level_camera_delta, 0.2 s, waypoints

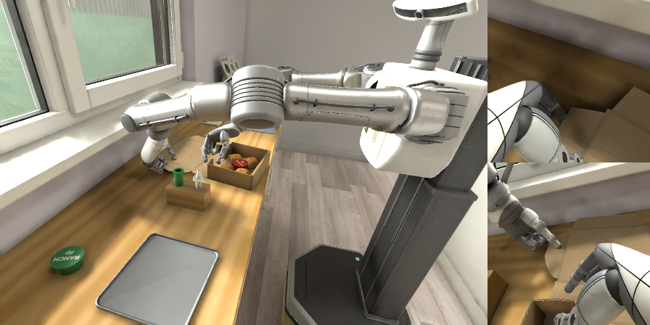R -80 417 768, -15 71 -69, -90 18 39, 20, tips 14 25 134, 17 74 135, 7 48 75, -11 45 68. L -235 433 749, 33 75 57, 66 -61 43, 22, tips 14 -23 134, 17 -76 135, 7 -47 80, -11 -43 71. Base. Camera 468, 4 48 88, 100 -7 0

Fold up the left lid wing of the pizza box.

R500500500500500500504t500498500i500503500m500500503r500499503 L500500500500500500499t500500500i499499500m500500500r500500500 B500500500
